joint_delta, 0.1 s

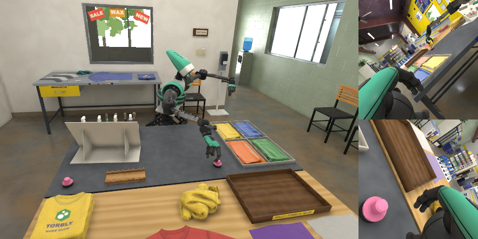R joints 70 85 -57 55 62 -48 12, 470 -810 85, -6 -30 -95, 79 -60 14, 47, tips 15 16 124, 24 78 125, 6 78 125, -10 40 66, -22 39 59. L joints 119 55 -122 57 -5 87 82, 564 301 159, 1 -50 -86, -3 86 -50, 36, tips 14 -22 124, 23 -72 125, 7 -73 125, -10 -40 67, -21 -39 60. Torso joints 184. Base. Camera 477 -1886 806, -18 89 -41, 98 22 4

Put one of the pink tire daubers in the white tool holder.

R498498500521483491526499t500500500i500500500m500500500r500500500l500500500 Lt500499500i500501500m500501500r500500500l500500500
